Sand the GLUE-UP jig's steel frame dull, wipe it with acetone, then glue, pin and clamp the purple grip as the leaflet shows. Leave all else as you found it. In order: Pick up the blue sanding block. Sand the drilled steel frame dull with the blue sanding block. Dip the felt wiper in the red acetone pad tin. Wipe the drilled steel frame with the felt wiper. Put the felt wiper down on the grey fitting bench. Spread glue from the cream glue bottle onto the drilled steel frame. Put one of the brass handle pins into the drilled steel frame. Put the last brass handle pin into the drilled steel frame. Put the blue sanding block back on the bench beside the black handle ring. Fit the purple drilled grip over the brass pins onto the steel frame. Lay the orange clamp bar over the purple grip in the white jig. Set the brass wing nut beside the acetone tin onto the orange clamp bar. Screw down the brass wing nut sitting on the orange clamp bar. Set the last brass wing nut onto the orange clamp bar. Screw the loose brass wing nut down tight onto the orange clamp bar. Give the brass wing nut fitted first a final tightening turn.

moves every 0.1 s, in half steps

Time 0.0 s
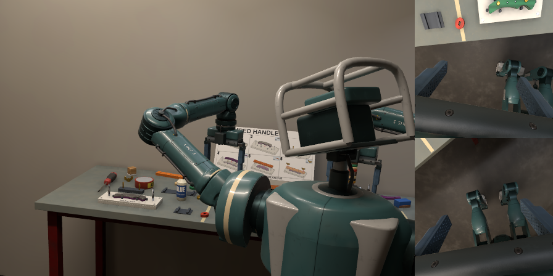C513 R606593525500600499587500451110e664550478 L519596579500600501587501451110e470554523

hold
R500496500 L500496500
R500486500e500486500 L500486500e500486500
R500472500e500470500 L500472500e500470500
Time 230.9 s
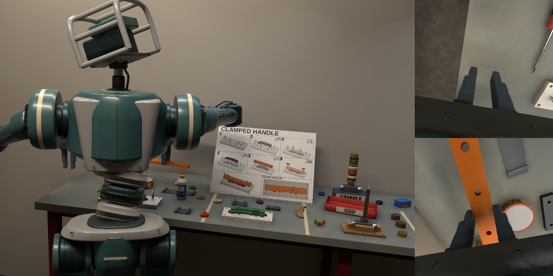C513 R461625679500600501470501405029e528562645 L366626654500600500599500483023e320588598

R449486383498494500500
R447492381498494500500
R447500381498494502500
R447502381498494502500
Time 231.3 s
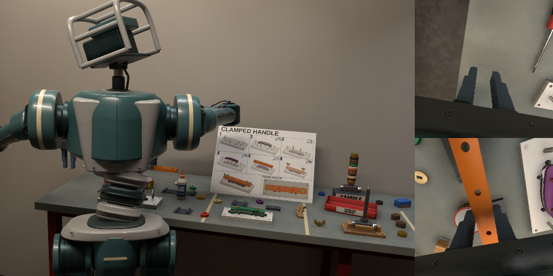C513 R450624653500600501474501403029e526562646 L366626655500600500599500483023e320588598

R447502381498494500500
R447502383498492500500e434504524
R447502383498492500500e420504525
R449506385500494500500e412510525
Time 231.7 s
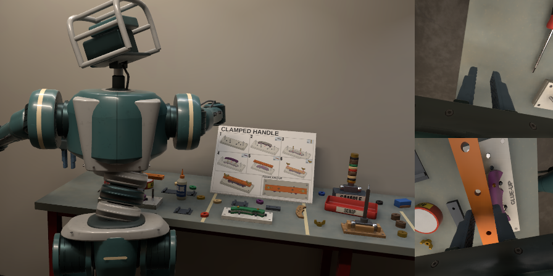C513 R440624630500600500479500402029e512563651 L366626655500600500599500483023e320588598

R461516412500494500500e423518515
R474522440e444522507
R488518469498498502500e476512503
Re496500500
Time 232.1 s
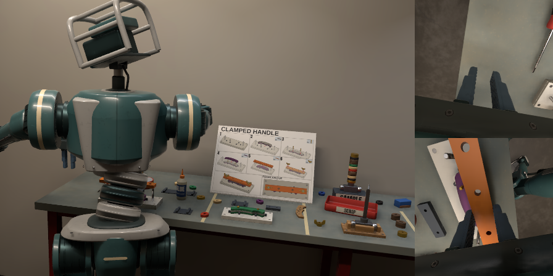C513 R434628616500600500482500402029e499567653 L366626655500600500599500483023e320588598

hold
hold
R505506524
R509512545
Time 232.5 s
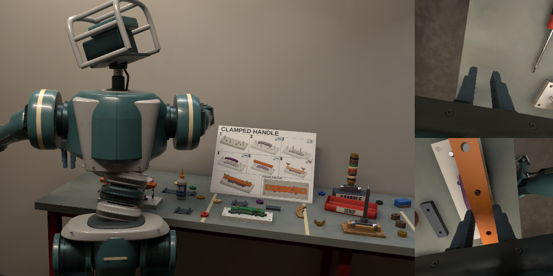C513 R435628619500600500482500402029e501567653 L366626654500600500599500483023e320588598

R508516539
R505518524
R501516514
R500514504
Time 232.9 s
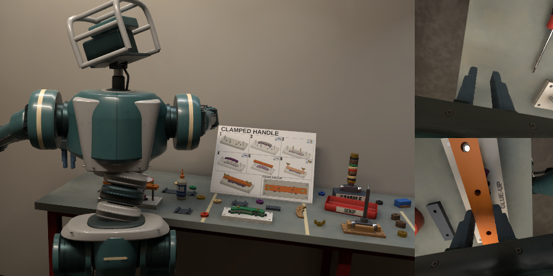C513 R435632624500600500482500402029e505568652 L366626655500600500599500483023e320588598

R500512500
R500510500
R500506500
hold
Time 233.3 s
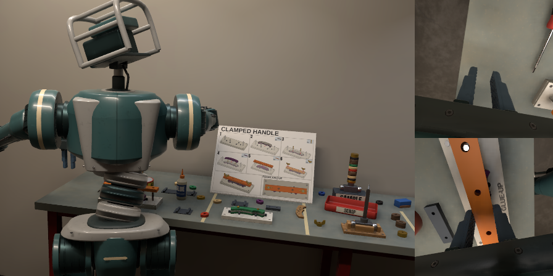C513 R436634624500600500482500402029e505569652 L366626655500600500599500483023e320588598

hold
R500510500
R500522500
R500528500
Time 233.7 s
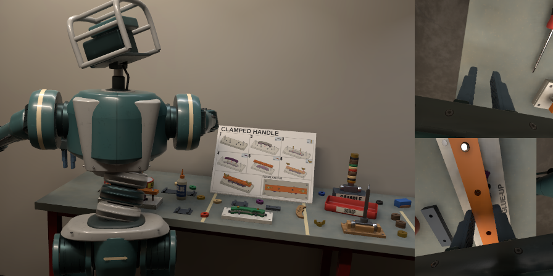C513 R436638624500600500482500402029e505571652 L366626655500600500599500483023e320588598

R500526500
R500514500
R500506500
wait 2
R500506500500500500517
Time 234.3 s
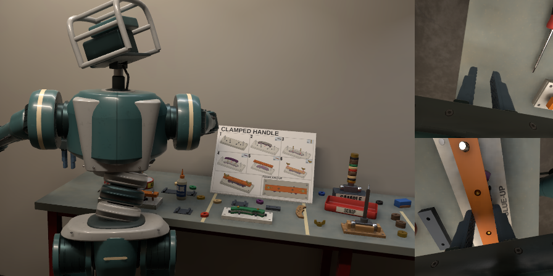C513 R436639624500600500482500402029e505572651 L366626654500600500599500483023e320588598

hold
R500506500
hold
hold
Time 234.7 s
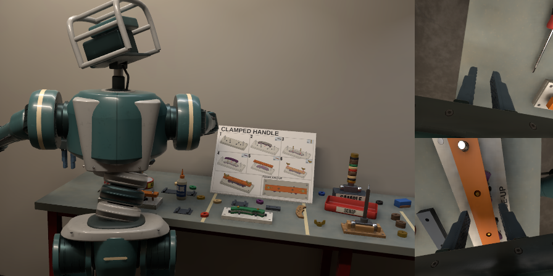C513 R436640624500600500482500402046e505573651 L366626654500600500599500483023e320588598

hold
R500472508500502500516
R497448522500510500500
R488462559500530500500
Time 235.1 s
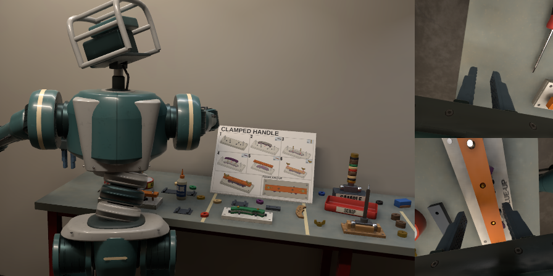C513 R435633628500600500476500403061e506570652 L366626654500600500599500483023e320588598

R482490597500548500500
R479502615500556500500
R479504615500558500500
R477504617500558500500
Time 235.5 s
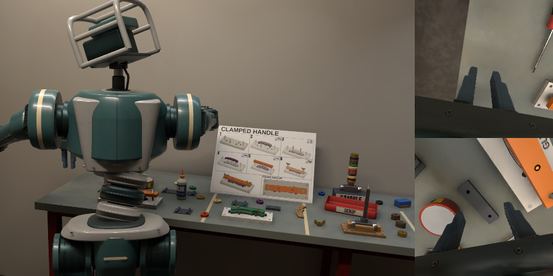C513 R430634653500600500437500422062e505569652 L366626655500600500599500483023e320588598

R477504617500558500500
R477504619502558502500
R479504617502556502500
R479504609502554500500
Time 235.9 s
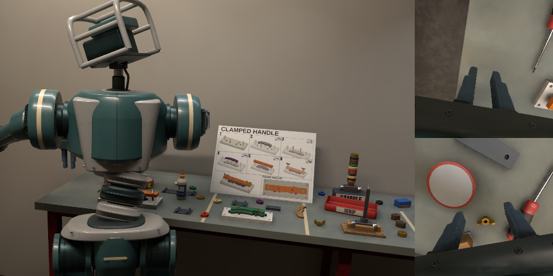C513 R425635679500600499410500457062e497570653 L366626655500600500599500483023e320588598

R480504593502548500500
R489502555502528500500
hold
hold
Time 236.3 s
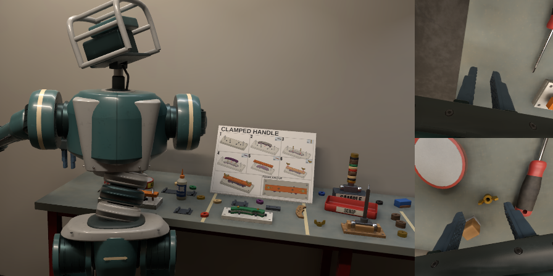C513 R423635689500600500404500473062e489571653 L366626655500600500599500483023e320588598

hold
R494522500500494500500
R490542499500490500492
R490546497500492500500
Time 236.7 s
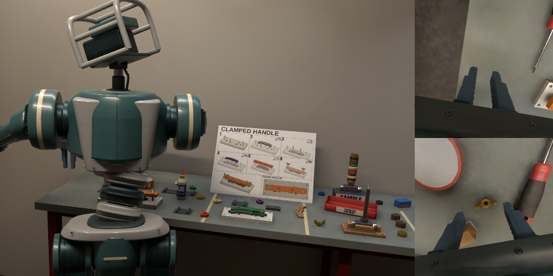C513 R422641689500600500405500469056e487573652 L366626655500600500599500483023e320588598

R492540498500494500500
R496536498
R500532500
R500520500
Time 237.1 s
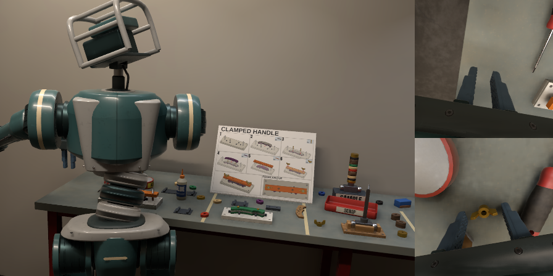C513 R421648688500600500406500467054e485577651 L366626655500600500599500483023e320588598

hold
hold
R500498500502500500474
hold
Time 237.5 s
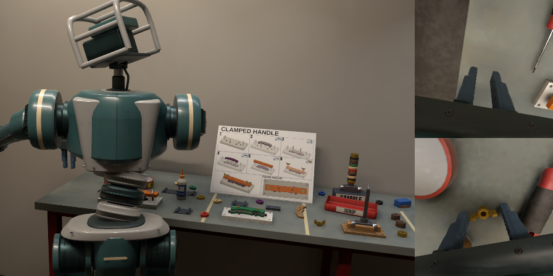C513 R421648688500600500406500467047e485577651 L366626655500600500599500483023e320588598

R500500500500500500500
hold
hold
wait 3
R500470498500496500500 L467500490
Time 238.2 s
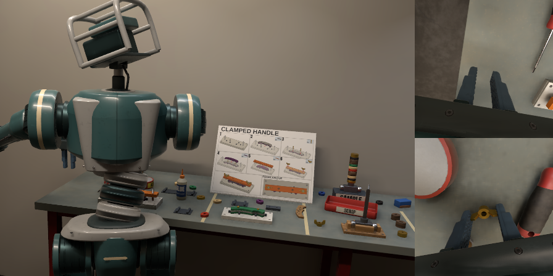C513 R421648688500600500406500467038e485577651 L366626655500600500599500483023e320588598

R499442490500488500500 L433500482
R494442464500462500500 L425500479
R492458439500434500500 L435500482
R490470427500418498500 L463500490
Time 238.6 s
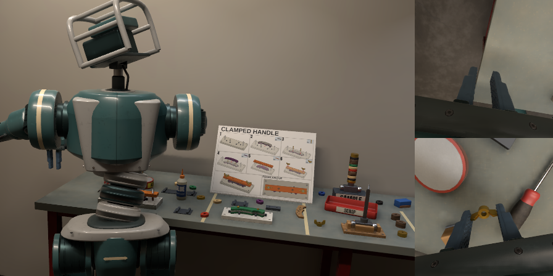C513 R420637681499600501419500441038e490572653 L351626650500600500599500483023e313585587

R489474421498412498500 L488500497
R487474419498410498500e508478502
R489474419500408500500e506478502
R489476419500410500500e500482502
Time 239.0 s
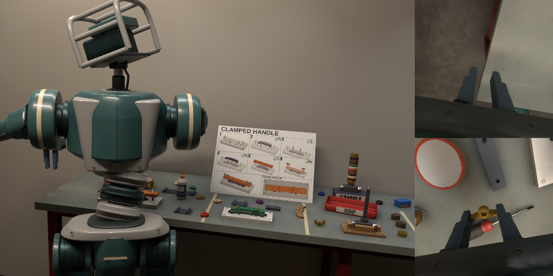C513 R418631663500600501476501403038e492567653 L350626650500600500599500483023e312584586

R489474421498412498500
R487474419498412498500
R487476421500412498500
R489482419500410498500
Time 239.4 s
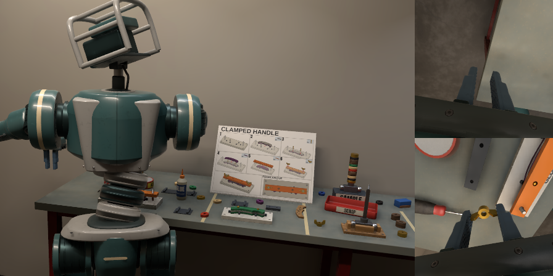C513 R415626647500600500535500406038e490563654 L350626650500600500599500483023e312585587

R493490421498412500500
R496504430498418500500
R500514440500430500500
R500512466500460500500
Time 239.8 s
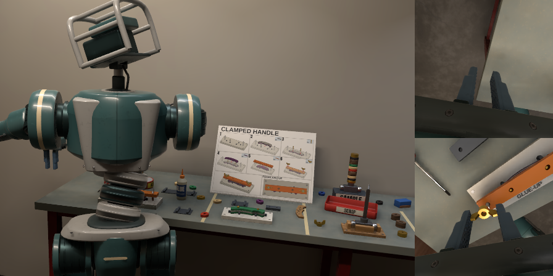C513 R414626629500600500588500452038e485563653 L350626650500600500599500483023e312585587

R501504488
R500500498500498500500
hold
R500502502
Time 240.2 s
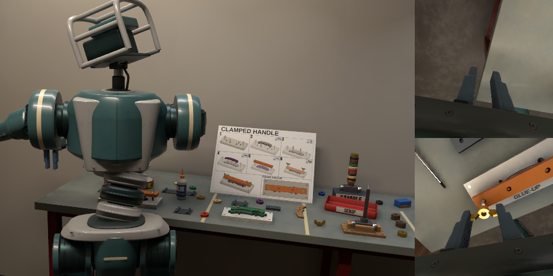C513 R414626628500600500591501458038e485564653 L350626650500600500599500483023e312585587

R498516502
R498528502
R498526502
R500520500
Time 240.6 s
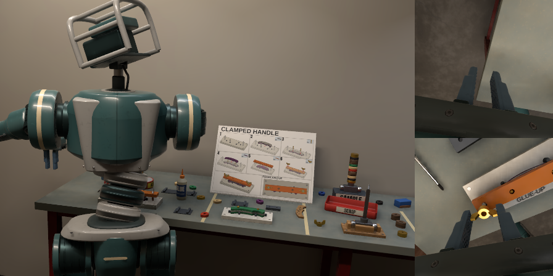C513 R414631628500600500591500457038e484566653 L350626650500600500599500483023e312585587

R500516500
R500512500
hold
hold
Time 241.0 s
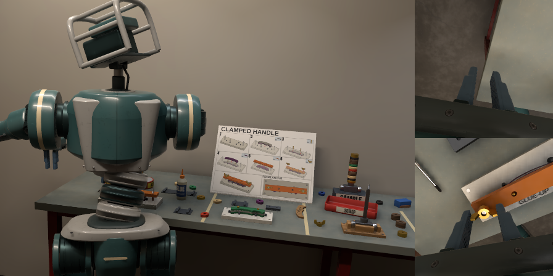C513 R414633628500600500590501457038e484567653 L350626650500600500599500483023e312585587

hold
R500508500
R500514500
R500510500
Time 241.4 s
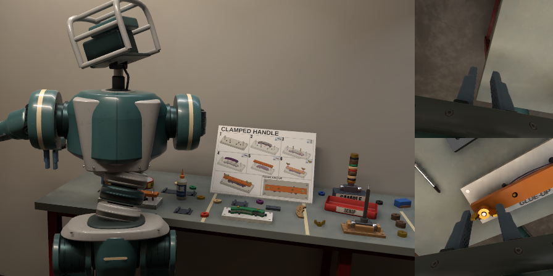C513 R414635628500600500590500457038e484568653 L350626650500600500599500483023e312585587

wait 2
R500506500
R500508500500508500500
R500508500500544500500
R500508500498580500500
